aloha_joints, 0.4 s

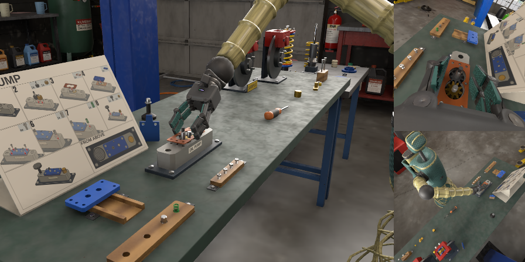R joints 126 13 41 106 60 -17 52, 722 195 90, 12 84 -53, 99 -15 0, 57. Torso joints 468. Camera 326 1094 453, 35 -87 -36, -93 -38 0
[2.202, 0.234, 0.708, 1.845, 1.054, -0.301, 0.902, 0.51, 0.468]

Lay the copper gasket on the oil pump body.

[2.182, 0.239, 0.714, 1.844, 1.054, -0.291, 0.887, 0.46, 0.468]
